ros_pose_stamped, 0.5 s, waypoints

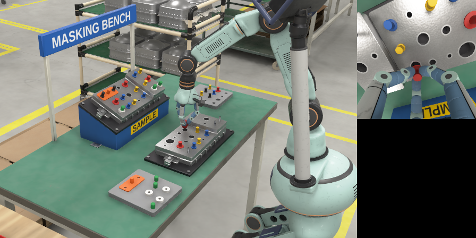R 387 151 92, 0 0 -100, 78 63 0, 10, tips 0 -11 146, 12 7 147, -11 7 146. Base. Camera -379 1573 949, 43 -77 -46, -86 -51 4
pose: {position: {x: 0.3867, y: 0.1506, z: 0.0925}, orientation: {x: -0.431, y: -0.902, z: 0.001, w: 0.002}}
gripper: {position: 0.0097}
thumb: {thumb_x: 0.0000, thumb_y: -0.0115, thumb_z: 0.1461}
index: {index_x: 0.0123, index_y: 0.0065, index_z: 0.1467}
middle: {middle_x: -0.0114, middle_y: 0.0068, middle_z: 0.1459}
base: {forward: 0.0000, left: 0.0000, turn_left: 0.000}

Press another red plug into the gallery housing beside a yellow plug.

pose: {position: {x: 0.3860, y: 0.1481, z: 0.0851}, orientation: {x: -0.431, y: -0.902, z: 0.000, w: 0.002}}
gripper: {position: 0.0000}
thumb: {thumb_x: 0.0000, thumb_y: -0.0015, thumb_z: 0.1411}
index: {index_x: -0.0028, index_y: -0.0015, index_z: 0.1382}
middle: {middle_x: 0.0038, middle_y: -0.0013, middle_z: 0.1367}
base: {forward: -0.0001, left: 0.0002, turn_left: 0.000}
